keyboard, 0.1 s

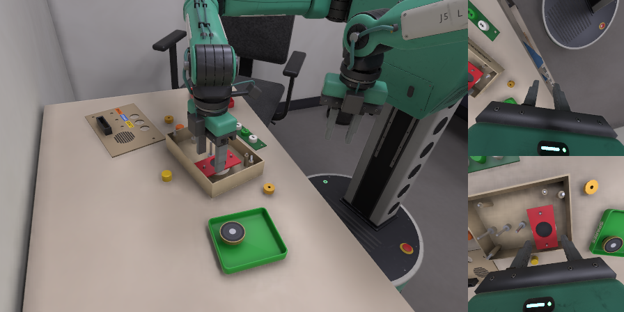R -24 444 533, -1 100 -1, 59 0 -81, 62. L 241 373 540, 0 100 0, 96 0 -27, 30. Base. Camera 506, 4 63 77, 100 -6 0

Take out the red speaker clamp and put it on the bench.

R> f4
